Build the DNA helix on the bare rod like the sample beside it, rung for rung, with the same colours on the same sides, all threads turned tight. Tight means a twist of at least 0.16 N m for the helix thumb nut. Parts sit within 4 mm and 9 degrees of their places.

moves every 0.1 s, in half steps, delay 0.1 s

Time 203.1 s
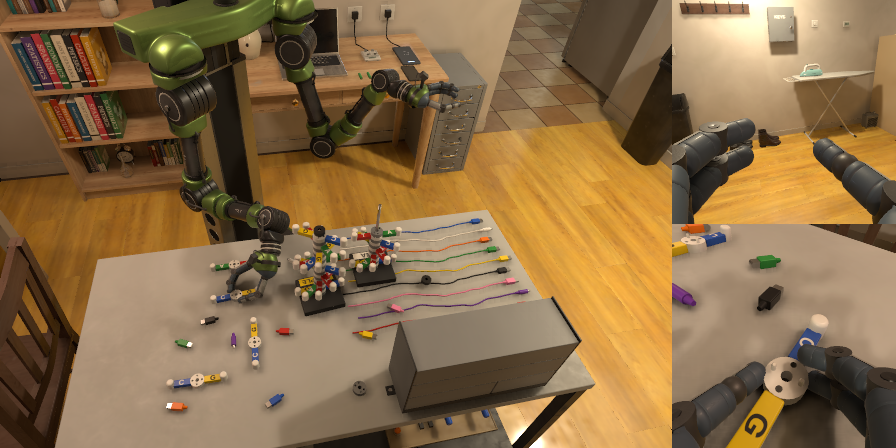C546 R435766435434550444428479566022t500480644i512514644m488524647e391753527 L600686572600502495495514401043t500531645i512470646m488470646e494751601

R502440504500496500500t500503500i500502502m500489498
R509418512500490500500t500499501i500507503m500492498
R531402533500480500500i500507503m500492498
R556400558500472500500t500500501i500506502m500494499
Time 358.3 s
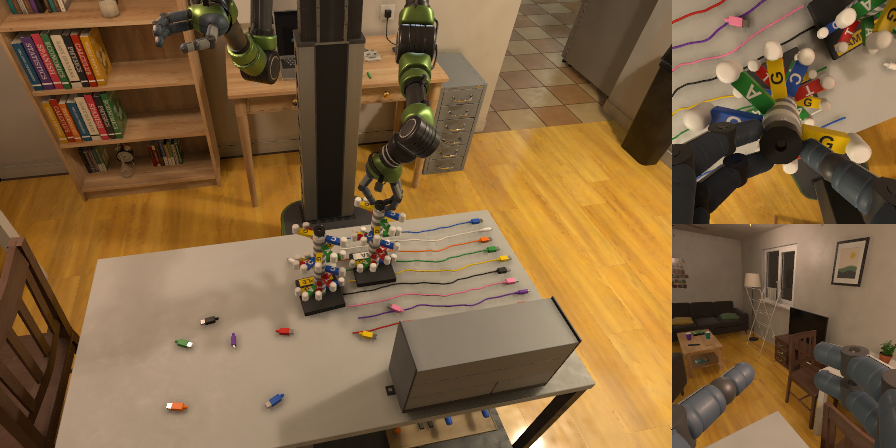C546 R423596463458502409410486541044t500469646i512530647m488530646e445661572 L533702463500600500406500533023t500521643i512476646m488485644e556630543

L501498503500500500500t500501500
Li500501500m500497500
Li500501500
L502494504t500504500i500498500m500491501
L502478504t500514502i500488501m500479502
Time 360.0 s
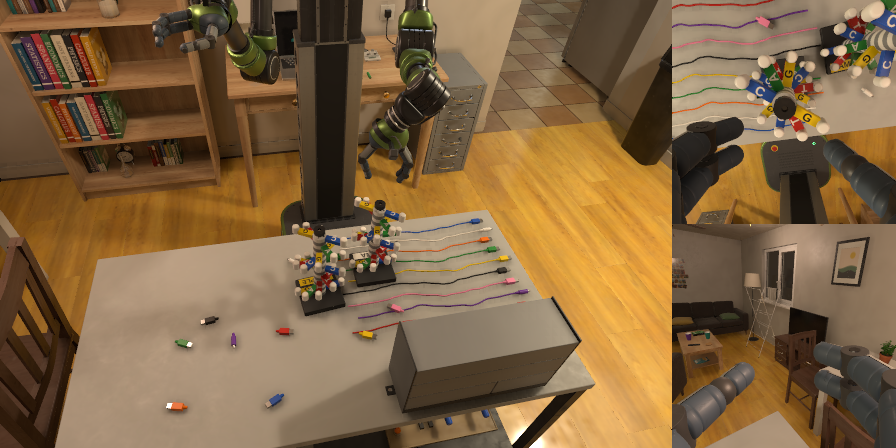C546 R422596463458502409410486541044t500469646i512530647m488530646e445661572 L534676462500600500400500504059t500539646i512462646m488462647e556635547

hold
hold
hold
hold
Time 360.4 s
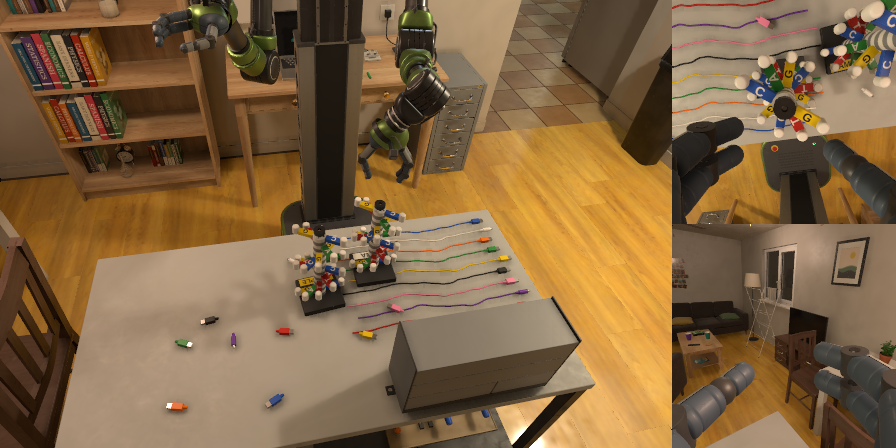C546 R422596463458502409410486541044t500469646i512530647m488530646e445661572 L533676462500600500400500504059t500539646i512462646m488462647e556635547

hold
hold
hold
hold
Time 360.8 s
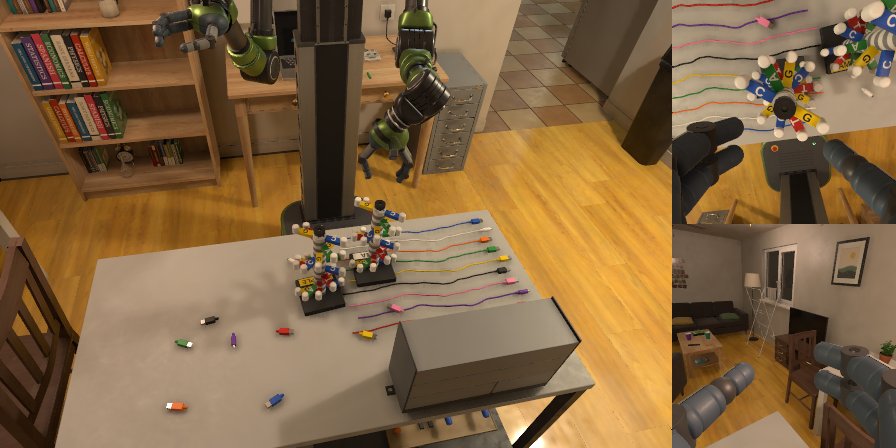C546 R422596463458502409410486541044t500469646i512530647m488530646e445661572 L533676462500600500400500504059t500539646i512462646m488462647e556635547

done
